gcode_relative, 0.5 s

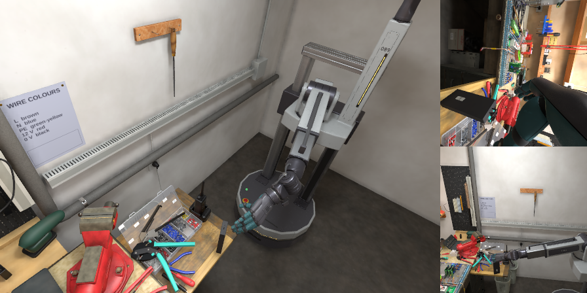R 798 44 229, 33 -72 -61, 91 42 0, 93, tips 15 -10 122, 21 103 119, 4 105 123, -13 105 119, -28 102 98. Camera 1303 225 1037, -64 -40 -66, -60 79 11

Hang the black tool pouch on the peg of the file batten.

G91 G1 X23.9 Y-24.9 Z-59.2 A-2.3 B-1.4 C0.7 S86.0
M100 (thumb) 0.1 7.1 0.0
M100 (index) 0.0 -3.9 1.0
M100 (middle) 0.1 -7.0 0.0
M100 (ring) 0.1 -7.4 0.2
M100 (little) 0.0 -4.5 2.5
